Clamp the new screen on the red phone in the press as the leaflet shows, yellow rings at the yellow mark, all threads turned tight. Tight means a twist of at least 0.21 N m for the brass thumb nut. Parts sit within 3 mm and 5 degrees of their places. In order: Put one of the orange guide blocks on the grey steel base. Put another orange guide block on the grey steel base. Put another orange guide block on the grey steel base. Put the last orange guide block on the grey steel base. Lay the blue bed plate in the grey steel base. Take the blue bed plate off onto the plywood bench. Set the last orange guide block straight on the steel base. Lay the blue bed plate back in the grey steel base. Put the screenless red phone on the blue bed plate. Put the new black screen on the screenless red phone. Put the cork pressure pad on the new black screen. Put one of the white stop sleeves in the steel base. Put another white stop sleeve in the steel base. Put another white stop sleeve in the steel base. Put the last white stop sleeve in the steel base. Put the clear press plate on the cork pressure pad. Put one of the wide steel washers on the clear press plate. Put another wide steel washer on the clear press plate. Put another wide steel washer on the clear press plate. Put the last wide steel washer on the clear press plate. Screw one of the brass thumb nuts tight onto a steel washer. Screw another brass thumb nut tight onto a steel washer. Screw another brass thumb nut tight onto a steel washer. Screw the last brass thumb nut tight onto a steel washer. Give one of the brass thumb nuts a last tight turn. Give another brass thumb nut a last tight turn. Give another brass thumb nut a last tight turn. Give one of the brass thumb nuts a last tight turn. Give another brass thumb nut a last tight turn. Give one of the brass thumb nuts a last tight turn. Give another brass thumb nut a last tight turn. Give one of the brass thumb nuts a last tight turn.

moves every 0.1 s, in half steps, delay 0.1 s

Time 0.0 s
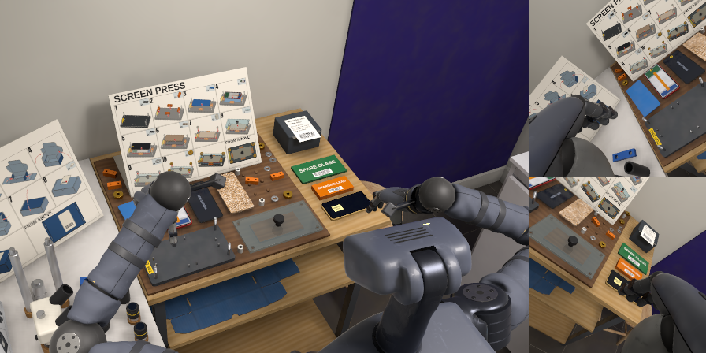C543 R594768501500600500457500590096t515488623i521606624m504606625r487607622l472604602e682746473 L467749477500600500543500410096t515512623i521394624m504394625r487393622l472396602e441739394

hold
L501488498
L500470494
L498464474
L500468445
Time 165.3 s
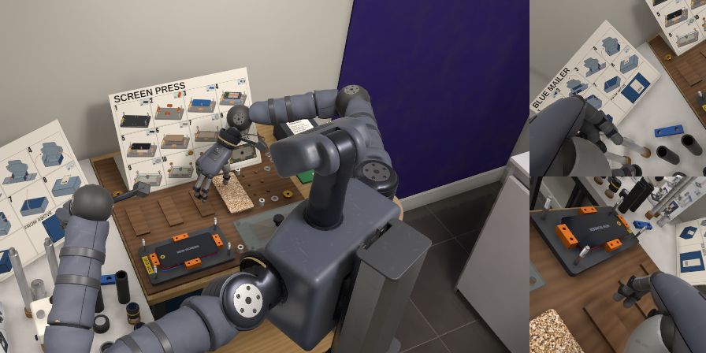C543 R491811571497600500426498432079t515499624i524593626m506593625r490540566l479539560e586743589 L431748462500600500555499416014t515473624i515433625m506457574r490460566l479461560e444734370

R529498568502540501500e548494496
R520500549503528499500e534496496
R512500529503518499500e518496498
Re508496498
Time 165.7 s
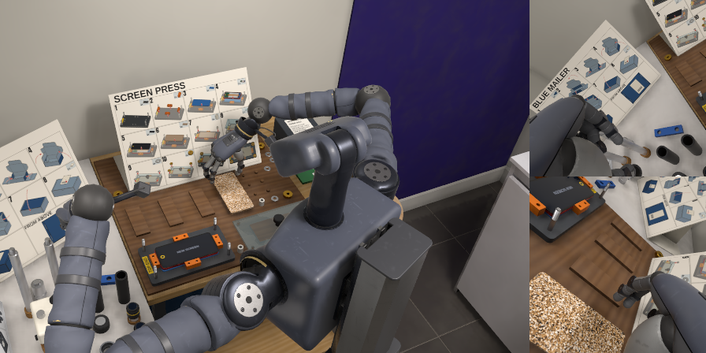C543 R497811585497600502411498454079t515499624i524593626m506593625r490540566l479539560e594742588 L431748462500600500555499416014t515473624i515433625m506457574r490460566l479461560e444734370

R501498503
hold
hold
R501528498
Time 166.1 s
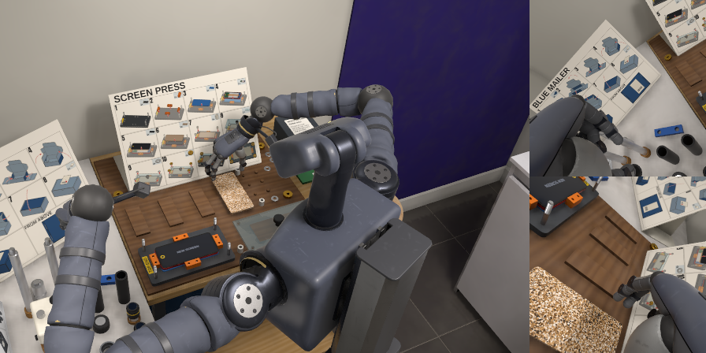C543 R497811585497600502410499456079t515499624i524593626m506593625r490540566l479539560e594742588 L431748462501600500555499416014t515473624i515433625m506457574r490460566l479461560e444734370

R502552497
R501548498
R500530500
R501518498
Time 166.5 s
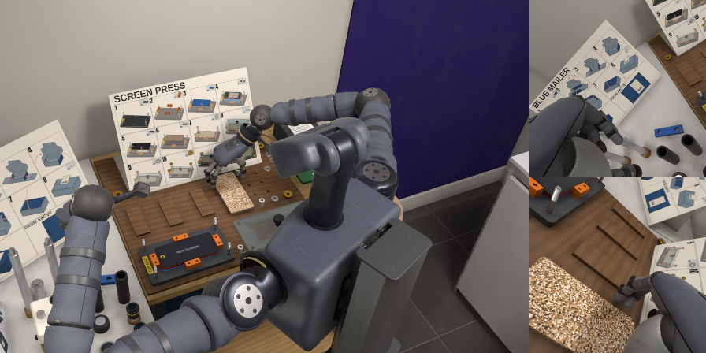C543 R497819585497600502410499456079t515499624i524593626m506593625r490540566l479539560e593745588 L431748463500600500555499416014t515473624i515433625m506457574r490460566l479461560e444734370

R501510498
R500504500
hold
hold
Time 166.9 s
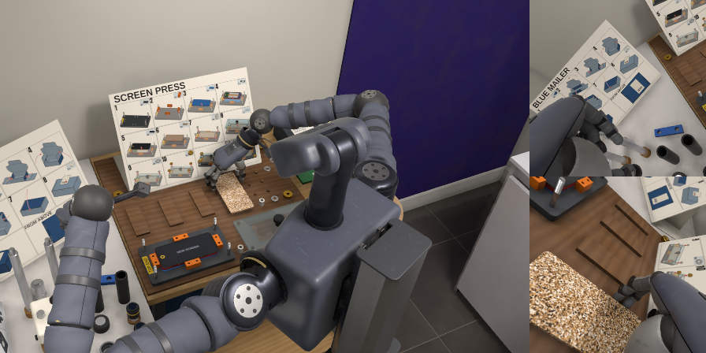C543 R497821585497600502410499456079t515499624i524593626m506593625r490540566l479539560e592746588 L431748462500600500555499416014t515473624i515433625m506457574r490460566l479461560e444734370

hold
Rt500507501i500496500m500494501
hold
Rt500506500i500496500m500495500
Rt500499500i500495500m500501500
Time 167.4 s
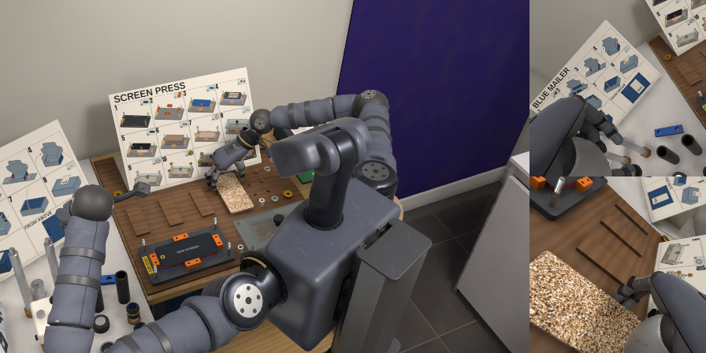C543 R497821585497600502410499456072t515503625i524590625m506590626r490540566l479539560e592746588 L431748462500600500555499416014t515473624i515433625m506457574r490460566l479461560e444734370

Rt500502500i499499500m500498500
Rt500511500i499496500m500495499r500501498l500501498
Rt501520500i499494500m500491499r500500497l501500497
Rt501520500i500492501m500491499l501501497
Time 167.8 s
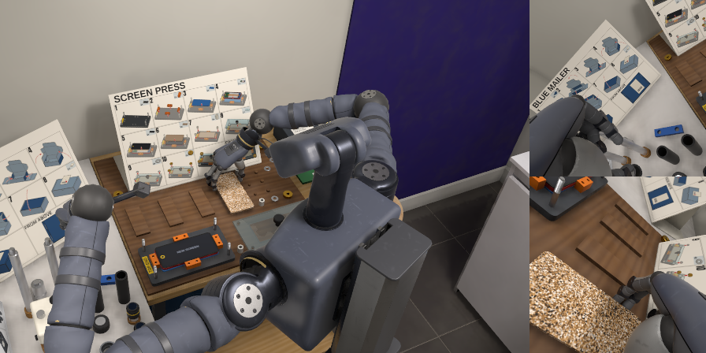C543 R497821585497600502410499456070t515504624i524589625m506589625r490540564l479539558e592746588 L431748462500600500555499416014t515473624i515433625m506457574r490460566l479461560e444734370

R500498500t501520499i500490500m500489499r500500497l501501497
R500494500r500500497
R500484500l500500498
R500472500r500500497l500500498e507482500
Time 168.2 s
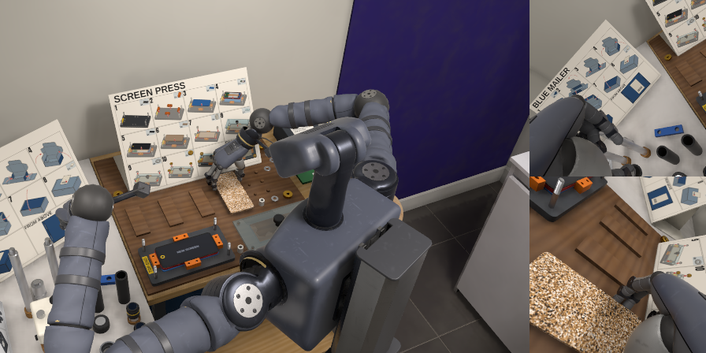C543 R497820585497600502410499456069t515505625i524588625m506589625r490540561l479540555e593746588 L431748462501600500555499416014t515473624i515433625m506457574r490460566l479461560e444734370

R499454494499512502500e511472498
R497438486499530502500t501520499r500501497l500501498e519460496
R495436472500542500500
R491450453500544500500
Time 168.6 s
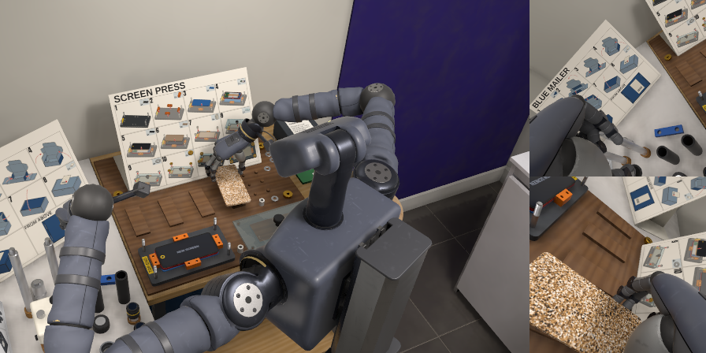C543 R496808582497600503404498473069t515505625i524588625m506588625r490541558l479541553e596738587 L431748462501600500555499416014t515473624i515433625m506457574r490460566l479461560e444734370

R488462439497544501500r499501498l500501498
R488478432497544501500e490492501
R486494428500546500500e477522506
R484502427500546500500r500502499e458540508
